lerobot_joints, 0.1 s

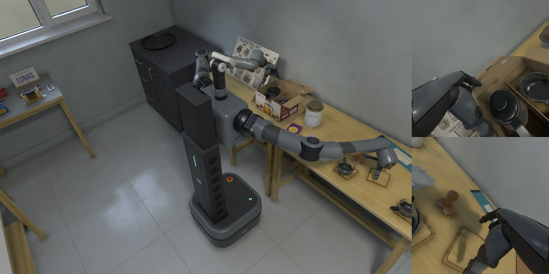R joints 31 90 -42 58 125 -51 -50, 523 -686 810, 2 -5 -100, 97 23 1, 71, tips 17 -13 122, 29 105 123, 6 44 75, -13 40 67. L joints 71 76 -62 128 63 -72 66, 566 147 953, 0 1 -100, -99 11 0, 70, tips 17 13 122, 29 -104 124, 6 -43 75, -13 -40 66. Torso joints 532. Base. Camera -652 -1008 2055, 36 63 -69, 80 -58 -11
{"right_j1.pos": 30.5, "right_j2.pos": 90.2, "right_j3.pos": -42.0, "right_j4.pos": 58.3, "right_j5.pos": 125.1, "right_j6.pos": -50.5, "right_j7.pos": -49.9, "right_grip.pos": 74, "right_thumb_x.pos": 16.7, "right_thumb_y.pos": -12.9, "right_thumb_z.pos": 121.8, "right_index_x.pos": 29.0, "right_index_y.pos": 105.0, "right_index_z.pos": 123.4, "right_middle_x.pos": 5.6, "right_middle_y.pos": 44.1, "right_middle_z.pos": 74.7, "right_ring_x.pos": -13.1, "right_ring_y.pos": 40.5, "right_ring_z.pos": 66.7, "left_j1.pos": 70.6, "left_j2.pos": 76.4, "left_j3.pos": -61.9, "left_j4.pos": 127.5, "left_j5.pos": 62.7, "left_j6.pos": -72.3, "left_j7.pos": 65.8, "left_grip.pos": 73, "left_thumb_x.pos": 17.5, "left_thumb_y.pos": 12.5, "left_thumb_z.pos": 122.0, "left_index_x.pos": 28.8, "left_index_y.pos": -103.8, "left_index_z.pos": 124.2, "left_middle_x.pos": 5.6, "left_middle_y.pos": -43.5, "left_middle_z.pos": 74.8, "left_ring_x.pos": -13.1, "left_ring_y.pos": -40.2, "left_ring_z.pos": 66.4, "t1.pos": 531.7, "forward.pos": 0.0, "left.pos": 0.0, "turn_left.pos": 0.0}

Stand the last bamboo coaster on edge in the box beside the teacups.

{"right_j1.pos": 31.1, "right_j2.pos": 86.9, "right_j3.pos": -41.9, "right_j4.pos": 53.9, "right_j5.pos": 123.4, "right_j6.pos": -50.6, "right_j7.pos": -51.7, "right_grip.pos": 74, "right_thumb_x.pos": 16.8, "right_thumb_y.pos": -13.0, "right_thumb_z.pos": 121.7, "right_index_x.pos": 29.1, "right_index_y.pos": 105.0, "right_index_z.pos": 123.4, "right_middle_x.pos": 5.6, "right_middle_y.pos": 44.4, "right_middle_z.pos": 73.8, "right_ring_x.pos": -13.2, "right_ring_y.pos": 40.5, "right_ring_z.pos": 66.8, "left_j1.pos": 70.6, "left_j2.pos": 76.5, "left_j3.pos": -61.8, "left_j4.pos": 127.6, "left_j5.pos": 62.8, "left_j6.pos": -72.3, "left_j7.pos": 65.8, "left_grip.pos": 73, "left_thumb_x.pos": 17.5, "left_thumb_y.pos": 12.7, "left_thumb_z.pos": 122.1, "left_index_x.pos": 29.1, "left_index_y.pos": -106.3, "left_index_z.pos": 123.8, "left_middle_x.pos": 5.6, "left_middle_y.pos": -44.2, "left_middle_z.pos": 74.1, "left_ring_x.pos": -13.3, "left_ring_y.pos": -40.3, "left_ring_z.pos": 65.7, "t1.pos": 531.7, "forward.pos": 0.0, "left.pos": 0.0, "turn_left.pos": 0.0}
